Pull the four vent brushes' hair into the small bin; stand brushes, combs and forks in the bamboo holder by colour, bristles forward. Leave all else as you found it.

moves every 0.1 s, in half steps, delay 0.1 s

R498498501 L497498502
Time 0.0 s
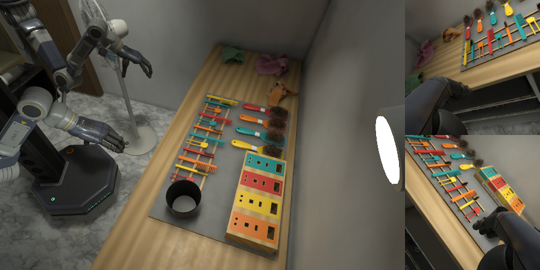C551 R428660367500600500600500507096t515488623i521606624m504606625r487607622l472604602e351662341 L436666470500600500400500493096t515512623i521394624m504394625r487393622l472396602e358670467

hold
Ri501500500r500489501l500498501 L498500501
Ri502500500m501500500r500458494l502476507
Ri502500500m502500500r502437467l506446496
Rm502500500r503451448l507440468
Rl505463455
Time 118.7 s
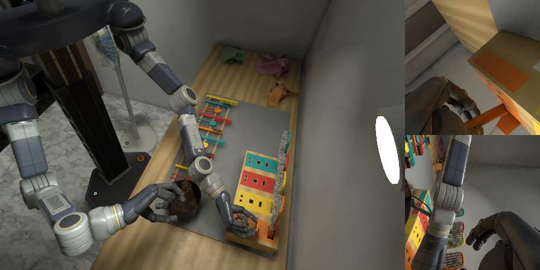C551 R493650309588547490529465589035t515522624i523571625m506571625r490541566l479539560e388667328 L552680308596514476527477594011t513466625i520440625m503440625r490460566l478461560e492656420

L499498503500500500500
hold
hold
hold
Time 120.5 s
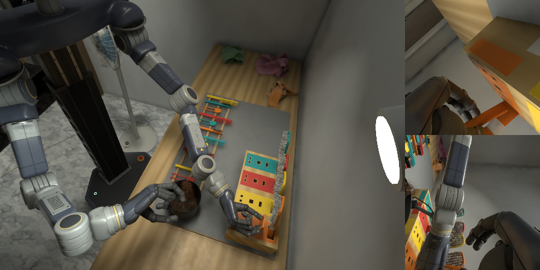C551 R494650309588547490529465589035t515522624i523571625m506571625r490541566l479539560e388667328 L555678309597508476525473593011t515466625i520440625m503440625r490460566l478461560e492655420

L490504499503500493500
L489504498501500494500
L489504498
L489504498
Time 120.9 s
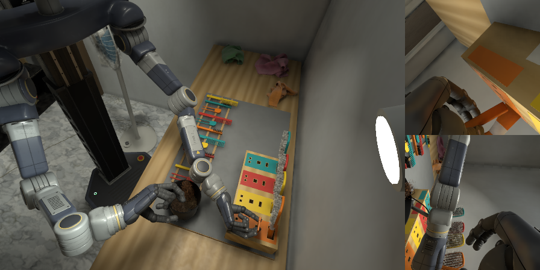C551 R493650308588547490529465589035t515522624i523571625m506571625r490541566l479539560e388667328 L552679308597505477524471593011t515466625i520440625m503440625r490460566l478461560e490656418

L492504498
L492504498
L494504502498500504500
L502502506490498511500
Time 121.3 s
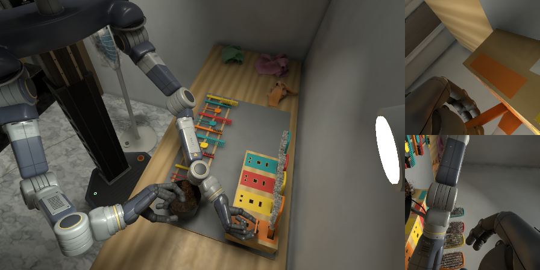C551 R493650308588547490529465589035t515522624i523571625m506571625r490541566l479539560e388667328 L551681307597506477524472593011t514466625i520440625m504440625r490460566l478461560e489657418

L505500508486496516500
L508500509486498516500
L508500509488500515500
L508500509490500514500
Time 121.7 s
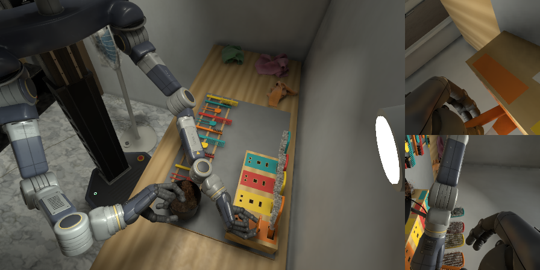C551 R494650309588547490529465589035t515522624i523571625m506571625r490541566l479539560e388667328 L553682309596515477525484596011t514466625i520440625m504440625r490460566l478461560e490658419

L507500507490498511500
L505502508490498511500
L505504508490500511500
L504504507492500510500
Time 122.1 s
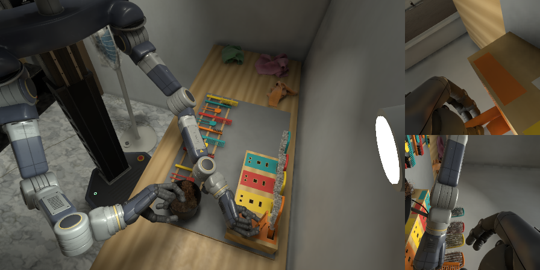C551 R493650308588547490529465589035t515522624i523571625m506571625r490541566l479539560e388667328 L555683310595522477525494597011t515466625i520440625m504440625r490460566l478461560e490659421

L500508504
L499510506
L498510504
L498508501
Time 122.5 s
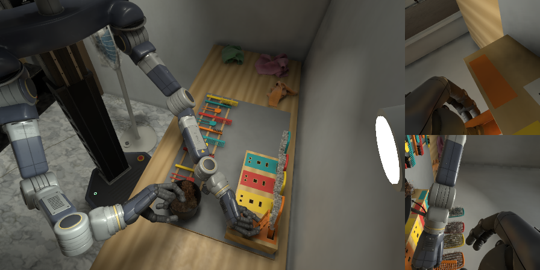C551 R493650309588547490529465589035t515522624i523571625m506571625r490541566l479539560e388667328 L555686310594524476525496597011t515466625i520440625m504440625r490460566l478461560e489660420

L498506501
hold
hold
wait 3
L498494504
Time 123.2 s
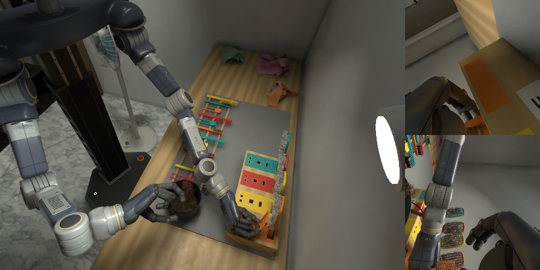C551 R493650309588547490529465589035t515522624i523571625m506571625r490541566l479539560e388667328 L555687310594524476525496597011t515466625i520440625m504440625r490460566l478461560e488660420

hold
L500496504
hold
L499496503
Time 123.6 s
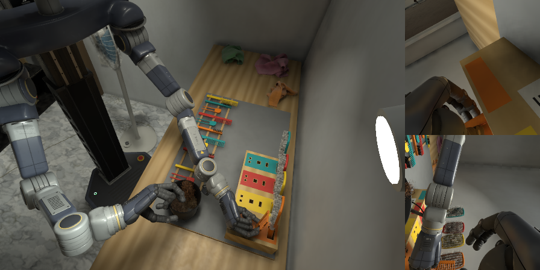C551 R493650309588547490529465589035t515522624i523571625m506571625r490541566l479539560e388667328 L555686310594524476525496597011t515466625i520440625m504440625r490460566l478461560e488660420

Lt499497499i501500500m500500501
L498498504t500499500
L498500504t500501500i499500500m500500499
L492498505t500501500i499499500m500499499
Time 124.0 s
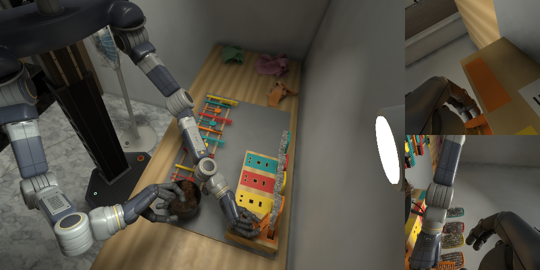C551 R493650309588547490529465589035t515522624i523571625m506571625r490541566l479539560e388667328 L555687310594524476525496597014t514468625i521439626m503439625r490460566l478461560e488660420

L480492510t500502499i499498499m500497499
L472484530500500504500t500503500i500496500m499496500
L465480553501500509500t500505499i501496500m501496500
L475478583504500517500t501503500i502498501m502499501
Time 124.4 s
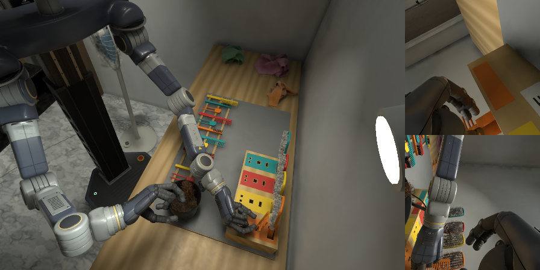C551 R493650308588547490529465589035t515522624i523571625m506571625r490541566l479539560e388667328 L549684316593527476525496597021t514471625i520435625m503435625r490460566l478461560e490664429

L485482610505500523500i503500500
L488486622507502526500m502500500e533500612
L489486623508502528500t500499500e528490608
L490484622508500528500e516488604
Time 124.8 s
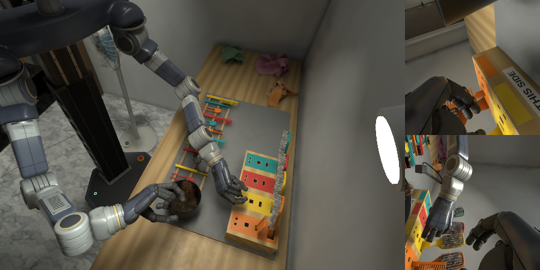C551 R494650309588547490529465589035t515522624i523571625m506571625r490541566l479539560e388667328 L546681341586545477527497596023t515472625i523435625m506435625r490460566l478461560e496665453

L489486621507500529500e509486599
L489486621507500529500e503480598
L490484622508500528500
L493484623508500528500
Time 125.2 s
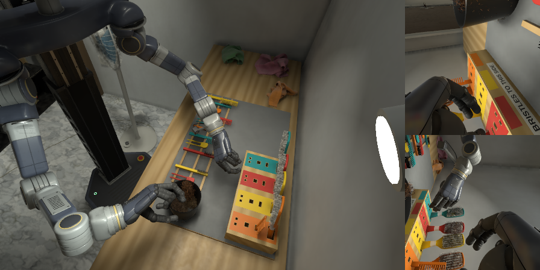C551 R494650309588547490529465589035t515522624i523571625m506571625r490541566l479539560e388667328 L543679368575563479529498596022t515472625i523435625m506434625r490460566l478461560e496662476

L493486623508500528500
L492490621508500528500
L492492621508500531500
L493498623509500532500
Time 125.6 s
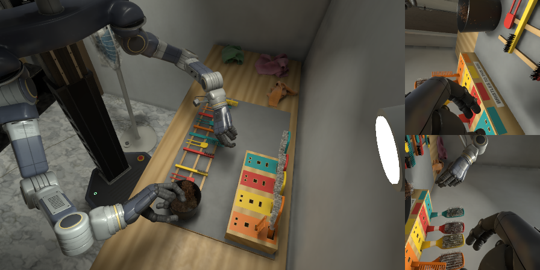C551 R494650309588547490529465589035t515522624i523571625m506571625r490541566l479539560e388667328 L540677394559579482530499595022t515472625i523435625m506434625r490460566l478461560e489656495

L493502623510500531500
L495506622510498531500
L494510620510498534500e468476547
L495512622510500534500e474474541
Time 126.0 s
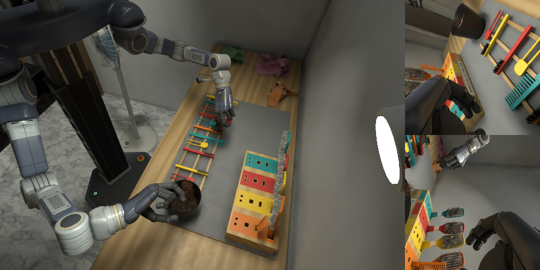C551 R494650309588547490529465589035t515522624i523571625m506571625r490541566l479539560e389667328 L537679421538592488530500595022t515472625i523435625m506434625r490460566l478461560e481652507

L495512622510500534500e478476533
L495512622510500534500e485476529
L495514622510500534500e490472525
L495514622512500533500e496470519
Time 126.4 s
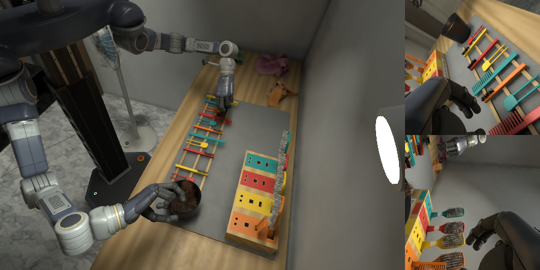C551 R494650309587547490529465589035t515522624i523571625m506571625r490541566l479539560e389667328 L535683448514599494531502595022t515472625i523435625m506434625r490460566l478461560e476648514

L494514620512500533500e502468515
L494514620510500534500e510468512
L492516617510500531500e517468508
L494534587508500523500
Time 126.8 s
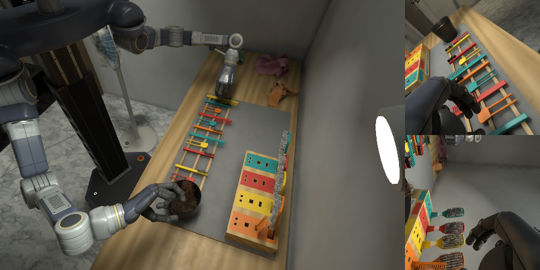C551 R494650309587547490529465589035t515522624i523571625m506571625r490541566l479539560e389667328 L533687474489599500531503595022t515472625i523435625m506434625r490460566l478461560e477641517

L497552552506500513500
L496542524504500507500
L497516507
hold
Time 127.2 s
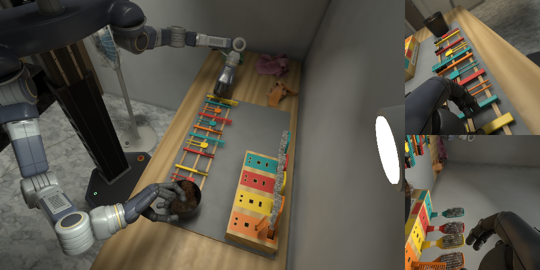C551 R494650309587547490529465589035t515522624i523571625m506571625r490541566l479539560e389667328 L532695481482598502531503595022t515472625i523435625m506434625r490460566l478461560e478642515

hold
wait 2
L497498499
L498500497
hold
